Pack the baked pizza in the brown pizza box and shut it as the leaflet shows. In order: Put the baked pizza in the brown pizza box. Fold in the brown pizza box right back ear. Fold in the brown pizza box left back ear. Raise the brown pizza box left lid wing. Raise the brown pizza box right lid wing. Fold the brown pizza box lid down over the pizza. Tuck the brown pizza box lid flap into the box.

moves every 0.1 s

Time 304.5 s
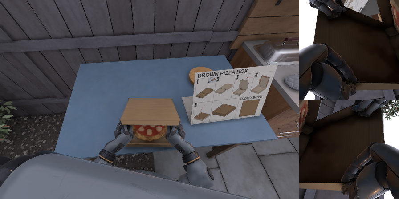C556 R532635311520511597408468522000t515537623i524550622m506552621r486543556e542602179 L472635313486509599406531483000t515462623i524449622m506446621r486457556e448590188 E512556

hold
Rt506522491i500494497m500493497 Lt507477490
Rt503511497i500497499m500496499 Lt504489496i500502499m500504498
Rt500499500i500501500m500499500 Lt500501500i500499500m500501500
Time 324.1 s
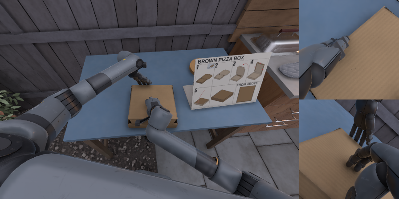C556 R503653337498599514485486598084t517490623i527589625m506592624r487541561e577615248 L491655371516574434474439425028t558397574i533358596m506347601r478356597e431590308 E512556

R501500501509500501500t500516504i500496501r500500499 Li499509510
R501500505508500501500
R501501507506500501500t500511501i501506500m500506501r500499505 Li499509509
R501503509503500500500t499512501m500506500r500500506
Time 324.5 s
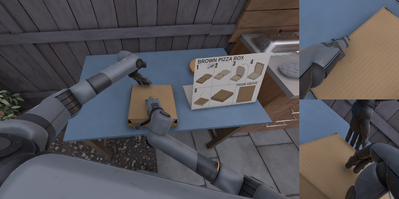C556 R503652337496598522486478596085t517487622i527588626m506589624r487541561e578615246 L491655372516574434474439425028t558397574i533357596m506347601r478356597e430590308 E512556

Rt499515501m500505500r500500506 Li499509509
Rt500521501r500500502
Rt500519500
R501499504t499517499
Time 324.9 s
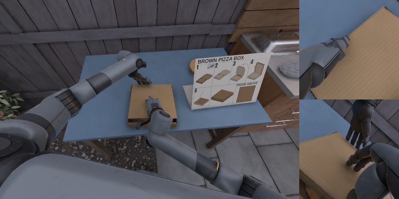C556 R503653338497598522485478596078t518499623i528593625m506594624r487540566e578615246 L491655372516574435475439425029t558397574i534356594m506347601r478355596e430590308 E512556

R500500500500500500500t499514499 L500500499500500500500i498511511
L501500499i498511512
Rt499508500 Li498511511
R500498503t499505500
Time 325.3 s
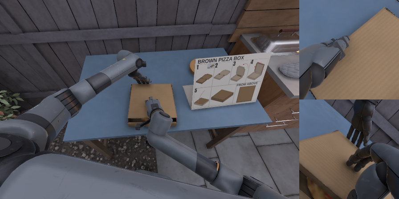C556 R503654337497598521485479597072t517505623i528594625m506594624r487540566e578615245 L491654373517575436476440424028t558397574i533358597m506347601r478356597e430590308 E512556

Rt499504501
Rt499503501 Li499509509
hold
Rt500505501 L501501496
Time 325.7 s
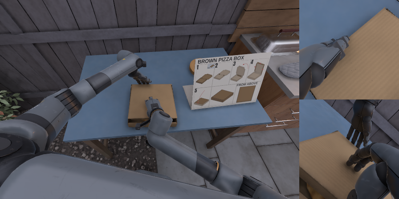C556 R503653337497598521485479597077t516500623i528594625m506594624r487540566e577615245 L491654373517575435476440424027t558397574i533358598m506347601r478356597e430590308 E512556

hold
Li499508508
Li499507507
Rt500509502
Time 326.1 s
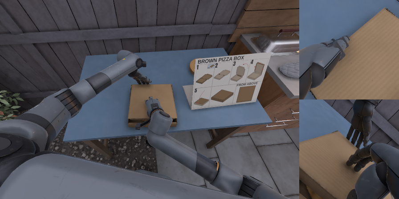C556 R503653337497598521485479597079t516498623i528594625m506594624r487540566e577615245 L491654372517574435476440424027t558397574i533359598m506347601r478356597e430590308 E512556

hold
R501500501499500500500t500510502 Li499506506
R502501499497500499500
R502501499497500499500t500511501
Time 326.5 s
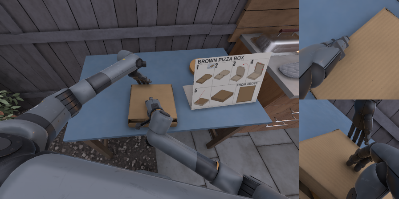C556 R504654336497598518485482597079t517499624i528594625m506594624r487540566e577615245 L491654372516574435476439424027t558397574i533359598m506347601r478356597e430590308 E512556

R502501499497500499500 Li499505506
R502502498496500499500t500510501 Li499505505
R501502497495500500500 Li499505505
R501502498496500500500 Li499506506
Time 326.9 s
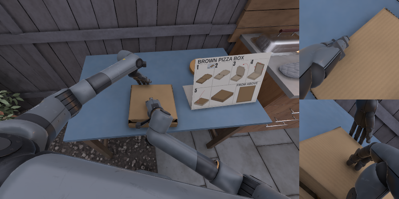C556 R504654335498599514485486598079t517500624i528595625m506597624r487540566e577615246 L491654372516574435475439424027t558397574i533359599m506347601r478356597e431590308 E512556

Rm500496501 Li499504504
R500502500t500508500 Li499503503
Rm500495501
Ri500498500m500494502
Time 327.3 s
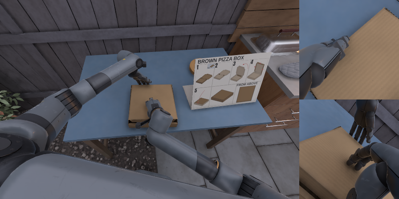C556 R504654335498599514485486598079t517500624i528595625m506597624r487540566e577615246 L491654372516574435475439424027t558397574i533359598m506347601r478356597e430590308 E512556

Li499503503
R500503501494500499500m500493501 Li499502502
R500505501488500498500i500498500m500493501
R500506501486500498500t500508501i500500499m500492501
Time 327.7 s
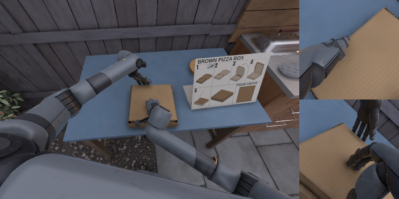C556 R504655335499600505485495599079t517499623i528593625m506597625r487540566e576615248 L491654372516574435475439425028t558397574i533358598m506347601r478356597e430590308 E512556

R500506501486500498500i500501500 Li499502502
R499503501490499498500m500494500
Rt500497500m500499500
R500500499499500500500t500494499 Li500499500
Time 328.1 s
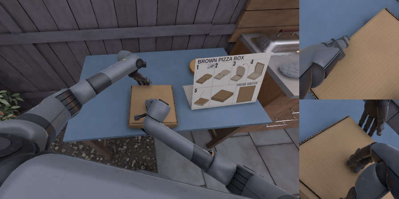C556 R504656335501600494485506599070t517505624i528594625m506590625r487540566e573614252 L491655372516574435475439425027t558397574i533360599m506347601r478356597e430590308 E512556

Rt500493499m500501500
Rm500502499 Li500499499
Rm500503499
R501494499501500500500t500496500i500503500m500507500 L497497505i500500499
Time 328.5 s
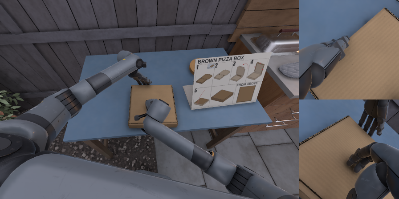C556 R504656335501600494485506599077t517500624i528594625m506592624r487540566e573614252 L491655372516574435475439425027t558397574i533358598m506347601r478356597e430590308 E512556

R503482497504500501500m500506500 L492489514500498500500
R508473496505500501500 L488481519500497500500i500499499
R515470495505500501500e517497494 L484476515500498500500i500499499
R523470494504500500500 L480471509500499500500
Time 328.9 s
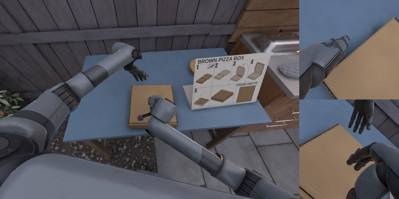C556 R509644333499600502485498599084t517497624i528597625m506597625r487540566e578614250 L485646378518574435477439424028t558397574i533357597m506347601r478356597e430586311 E512556

R529469494503500500500 L476466503500499500500
R532469494502500500500 L473463498
R533469493502500500500 L471462496
R533469493502500500500 L471461496
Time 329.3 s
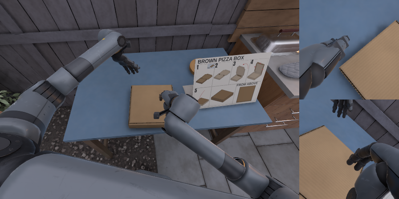C556 R523630330499600506485494599084t517497624i528597625m506597625r487540566e588611244 L473629378519574436478440424028t558397574i533357596m506347601r478356597e420582309 E512556

R533470494502500500500 L472461497
R526477496 L479470498
R512489498 L490486499
R502498500500500500500
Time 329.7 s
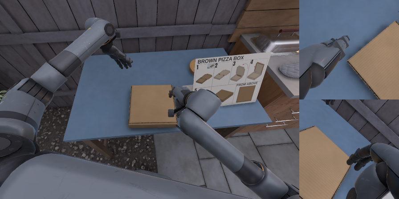C556 R532622329499600507485493599084t517497624i528597625m506597625r487540566e595609241 L465619377518574436477439424028t558397574i533357596m506347601r478356597e413578308 E512556

hold
hold
hold
hold
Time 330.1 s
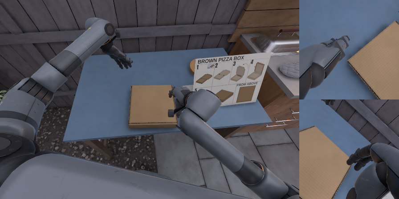C556 R532623329499600507485492599084t517497624i528597625m506597625r487540566e595609240 L465619377518574435477439424028t558397574i533357596m506347601r478356597e413578308 E512556

R500499499 L501500499
L501500500
hold
R501500500
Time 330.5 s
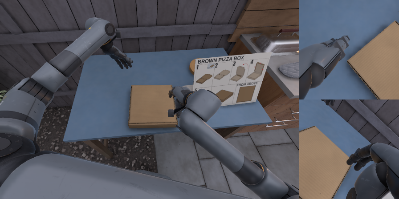C556 R532622329499600507485492599084t517497624i528597625m506597625r487540566e595609241 L466619377518574435477439424028t558397574i533357596m506347601r478356597e413578308 E512556

hold
hold
hold
hold
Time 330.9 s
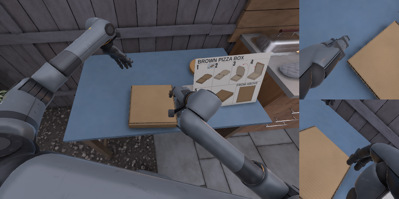C556 R532622329499600507485492599084t517497624i528597625m506597625r487540566e595609240 L466619377518574435477439424028t558397574i533357596m506347601r478356597e413578308 E512556

hold
hold
hold
hold
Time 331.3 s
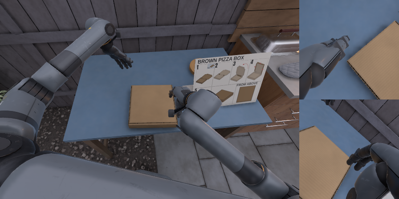C556 R532622329499600507485492599084t517497624i528597625m506597625r487540566e595609240 L466619377518574435477439424028t558397574i533357596m506347601r478356597e413578308 E512556

hold
hold
hold
hold
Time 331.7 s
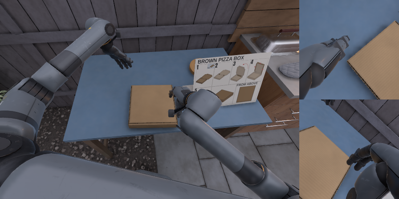C556 R532622329499600507485492599084t517497624i528597625m506597625r487540566e595609240 L466619377518574435477439424028t558397574i533357596m506347601r478356597e413578308 E512556

done
